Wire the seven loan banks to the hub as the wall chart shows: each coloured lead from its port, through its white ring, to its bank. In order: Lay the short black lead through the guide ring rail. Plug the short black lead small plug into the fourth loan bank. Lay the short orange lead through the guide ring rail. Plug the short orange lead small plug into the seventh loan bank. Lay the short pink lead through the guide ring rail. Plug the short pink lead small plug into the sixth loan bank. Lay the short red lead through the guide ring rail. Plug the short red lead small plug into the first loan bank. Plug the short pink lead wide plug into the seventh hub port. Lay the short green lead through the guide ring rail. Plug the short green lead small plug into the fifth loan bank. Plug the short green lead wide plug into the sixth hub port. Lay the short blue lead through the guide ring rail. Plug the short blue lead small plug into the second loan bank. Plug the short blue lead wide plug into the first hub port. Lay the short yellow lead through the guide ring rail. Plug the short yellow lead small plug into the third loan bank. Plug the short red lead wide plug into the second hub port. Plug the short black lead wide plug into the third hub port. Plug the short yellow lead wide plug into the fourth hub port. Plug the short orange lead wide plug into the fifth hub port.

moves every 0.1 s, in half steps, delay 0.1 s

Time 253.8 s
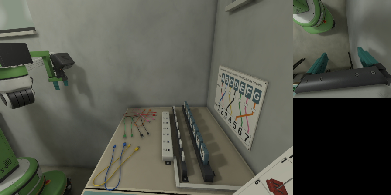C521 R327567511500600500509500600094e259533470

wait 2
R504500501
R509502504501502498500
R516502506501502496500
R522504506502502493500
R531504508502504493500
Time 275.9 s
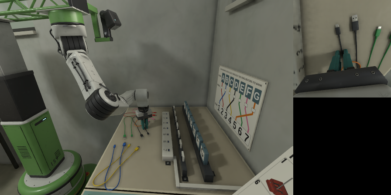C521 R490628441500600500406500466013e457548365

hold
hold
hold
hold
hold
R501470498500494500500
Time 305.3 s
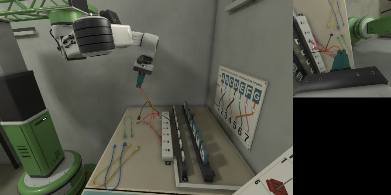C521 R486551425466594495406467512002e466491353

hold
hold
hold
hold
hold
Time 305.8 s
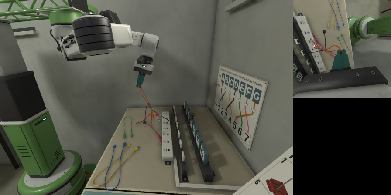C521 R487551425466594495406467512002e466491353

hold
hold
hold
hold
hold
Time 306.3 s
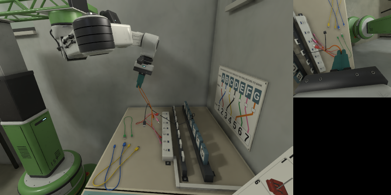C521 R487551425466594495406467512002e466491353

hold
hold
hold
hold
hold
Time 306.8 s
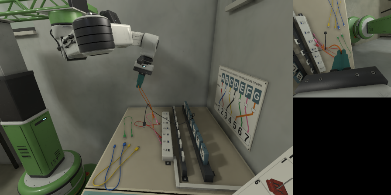C521 R487551425466594495406467512002e466491353

hold
hold
hold
hold
hold
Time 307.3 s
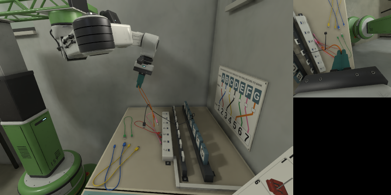C521 R487551425466594495406467512002e466491353

hold
hold
hold
hold
hold
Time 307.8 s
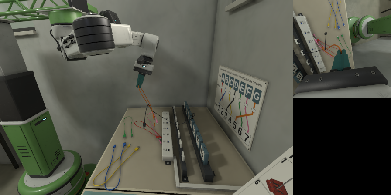C521 R487551425466594495406467512002e466491353

hold
hold
R486482502507502504500
R469466502512502507500
R463460501515502511500
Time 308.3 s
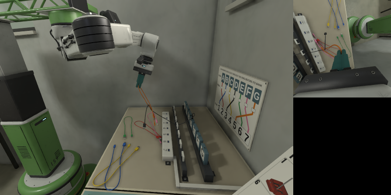C521 R485549425464593498407465511002e463490351

R464462503518502512500
R464460505518504512500
R464460503515504511500
R464460503515502511500
R466462503515502511500
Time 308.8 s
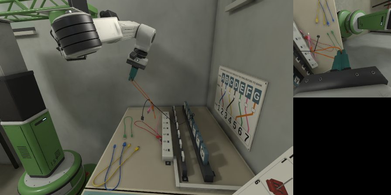C521 R476540426457590511410457508002e456490347

R478474502510502508500
hold
hold
hold
hold
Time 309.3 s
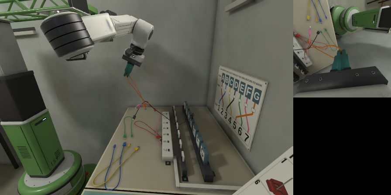C521 R472535427453587518413452506002e452490345

hold
hold
hold
hold
hold
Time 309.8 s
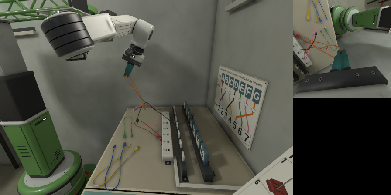C521 R472535427453587518413452506002e452490345

hold
hold
R492486500
R485472498
R481466497
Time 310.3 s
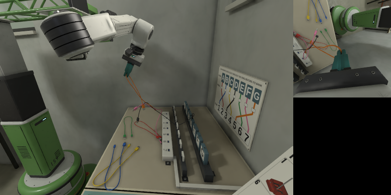C521 R471533427453587518413452506002e451489344

R482466494
R482466494e484474496
R483468496e484472496
R489480499
R496492499
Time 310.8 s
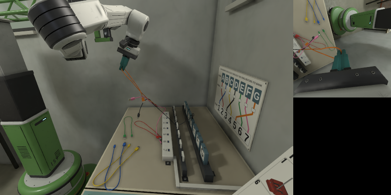C521 R466525426454587518412452506002e448483344

hold
hold
hold
hold
R498496500
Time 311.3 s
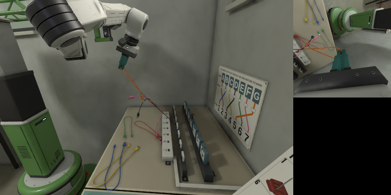C521 R466525425453587518413452506002e447483344

R496490499
R494488500
R494488500
R493488498
R493488498
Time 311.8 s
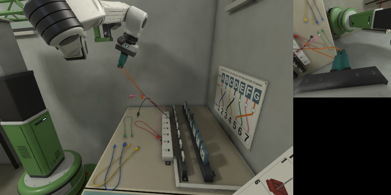C521 R465522425453587518413452506002e446481343

R494488500
R496488499
R493488498
R493488498
R494488500
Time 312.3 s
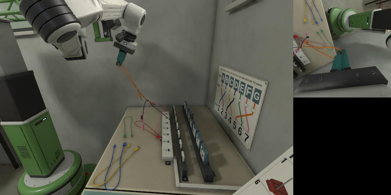C521 R464520425453587518413452506002e445480343

R496488499
R494490500
R494490500
R494488500
R495488497
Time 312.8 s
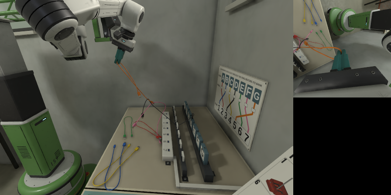C521 R462517425453587518413452506002e444478343

R493488498
R494488500
R494488500
R493488498
R493488498
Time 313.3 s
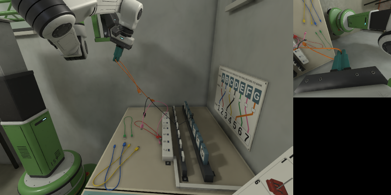C521 R461514424453587518413452506002e443476343

R494488500
R494488500
R493488498
R493488498
R494488500e492486500
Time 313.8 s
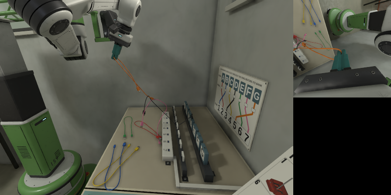C521 R459511424453587518413452506002e441475343

R496490499
hold
hold
hold
hold
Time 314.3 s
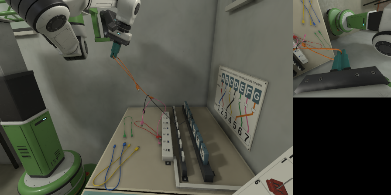C521 R459510424453587518413452506002e440473343

hold
hold
hold
R500496500
R500490500501500498500
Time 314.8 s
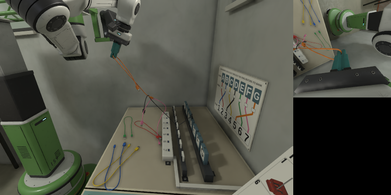C521 R459510424453587518413452506002e440473343

R500486500501502496500
R500486500500502494500
R500488500
R500488500501500496500
R500486500500500494500
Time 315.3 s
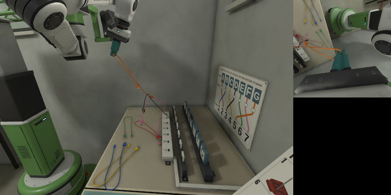C521 R459507424457588519411455506002e439472343

R500486500500502494500
R502488500500502494500
R502488500
R500486500499500496500
R500486500501500496500
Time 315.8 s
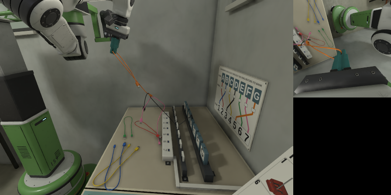C521 R460505424462590520409460507002e437471342

R500486500501500496500
R502486500501502496500
R500486500500502494500
R500486498
R500486498499500496500
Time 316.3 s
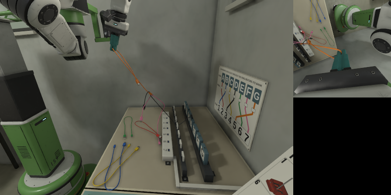C521 R460501424467592521407465507002e435469342

R500486500499500496500
R500500500500500500500
hold
hold
hold
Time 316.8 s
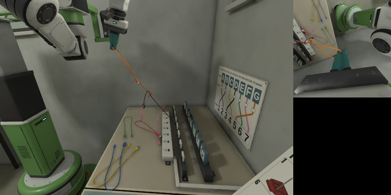C521 R460501423468592521406466507002e435470342

R498498500
hold
hold
hold
hold
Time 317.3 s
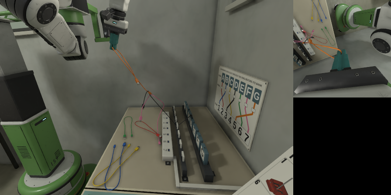C521 R460501424468592521406466507002e435469342

R500498500498506500500
R502502500489530505500
R504506499480556511500
R506506500475570517500
R506508500475574517500e480464509
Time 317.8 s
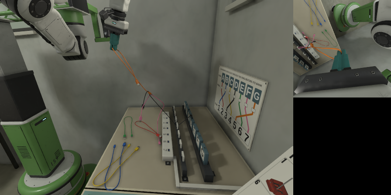C521 R461502424468592521414463534002e430461344

R506508500475574515500e495490503
R504506499475574515500e502504500
R502502500473574517500e504504499
R500500500473574517500e504504499
R500498500473574517500e502500500
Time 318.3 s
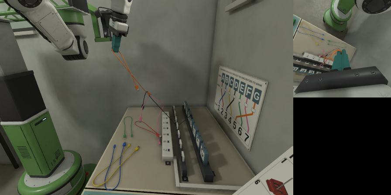C521 R462504424468593521462468587002e429460344

R498496500475574517500e498496500
R498496500475574517500e498496500
R498498500476574519500e498498500
R498498500474574519500e502500500
R498496499473574517500e502500500
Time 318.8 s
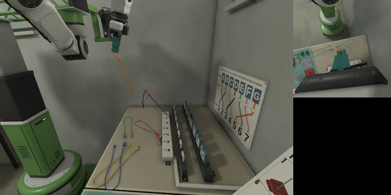C521 R462504424468592521529488595002e429460344

R498496500475572517500e505510497
R498498500475572517500e505510497
R500500500473574517500e504504499
R500498500473574517500e496492501
R498498500475574517500e492490502
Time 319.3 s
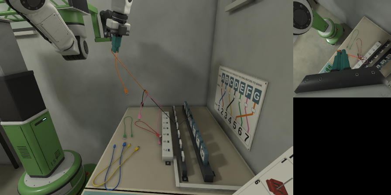C521 R462504424468593520581515557002e430461344

R498498500477568516500e483476504
R498498500484544510500
hold
hold
R500498498
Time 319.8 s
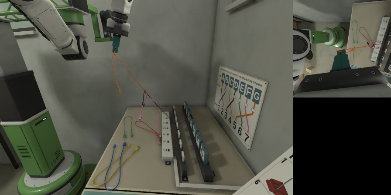C521 R462504424468593520594528518002e428456346

hold
hold
hold
hold
hold
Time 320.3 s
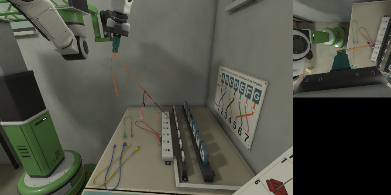C521 R462504423468593520594528518002e427456346

hold
hold
hold
hold
hold
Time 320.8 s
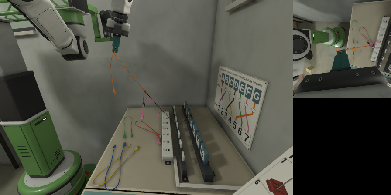C521 R462504423468593520594528519002e427456346

hold
hold
hold
hold
hold
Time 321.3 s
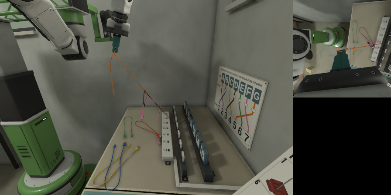C521 R462504423468593520594528519002e427456346

hold
hold
R498494500
R498490500
R498488500
R500486500
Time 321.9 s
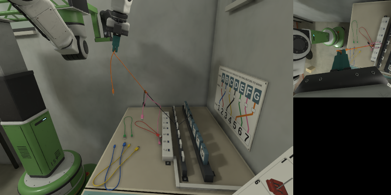C521 R462503424469593520594528519002e427456346

R500486500
R500486500
R498486500
R498486500
R498486500
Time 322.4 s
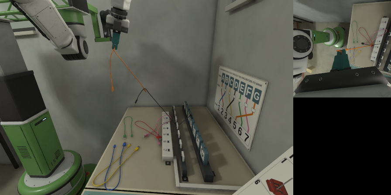C521 R462499424469593520594528519002e427454346

R500486500
R500486500
R498486500
R498486500
R500486500
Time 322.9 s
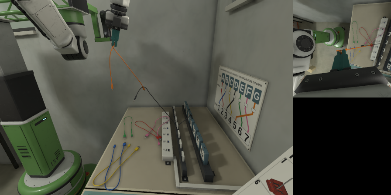C521 R462496424468593520594528519002e427453347

R500488500
hold
hold
hold
hold
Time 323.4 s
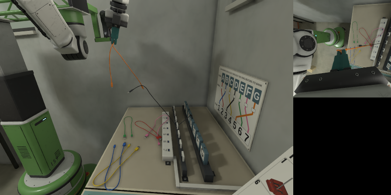C521 R462494424468593520594528519002e426453347

hold
hold
hold
hold
hold
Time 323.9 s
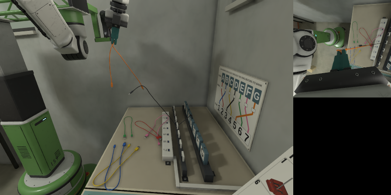C521 R462494424468593520594528519002e426453347

hold
hold
hold
hold
R512512507503474489500
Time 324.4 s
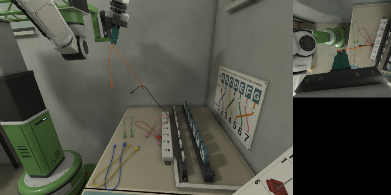C521 R462494424468593520594528519002e426453347

R527526516504446476500
R535534522507434469500
R535534522509434469500
R535534522513434470500
R535534522518432473500
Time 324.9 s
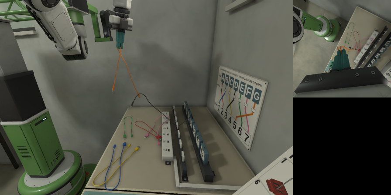C521 R469502428481597513578507562002e443465346

R535532522520432474500
R535532522523434478500
R531534523524434481500
R525536526525432485500e537592509
R517536533526432487500e532574510
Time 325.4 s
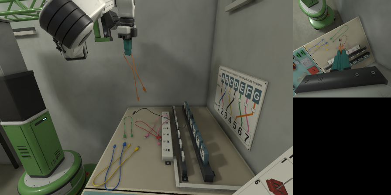C521 R478511434490596525527479594002e456491347

R508536539525432492500e537574522
R502538547524430496500e547578531
R496540550522430498500e546558536
R493538551521430501500e547542539
R493538551522430505500e552548549
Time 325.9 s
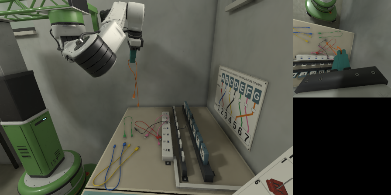C521 R479521445475590535467458585002e467507354

R495540551521430509500e552538551
R495540551521430509500e554524558
R493538551519428512500e557510560
R493538551516428514500e564498572
R493538551514430515500e564486579
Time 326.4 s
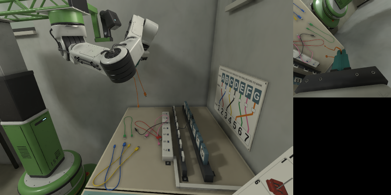C521 R478531459446581525430441540002e482512370

R494538547512436515500e558484582
R495524530506458509500e539482554
R499508511503484503500
R500498500
hold
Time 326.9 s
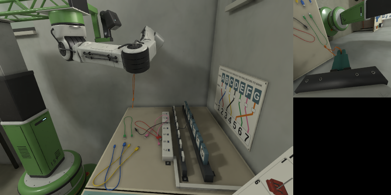C521 R477537466433574508427433508002e491510382

hold
hold
hold
hold
hold
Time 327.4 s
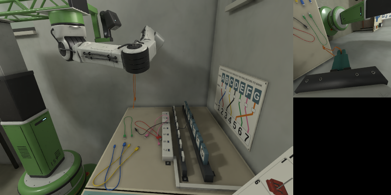C521 R477537466433574508427433508002e491510382

hold
hold
hold
hold
hold
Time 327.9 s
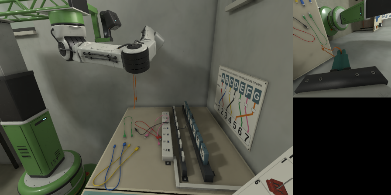C521 R477537466433574508427433508002e491510382

hold
hold
hold
hold
hold
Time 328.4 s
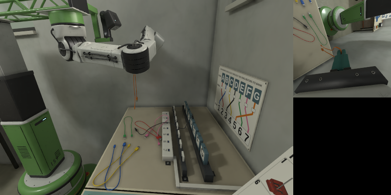C521 R477537466433574508427433508002e491510382

hold
hold
hold
hold
hold
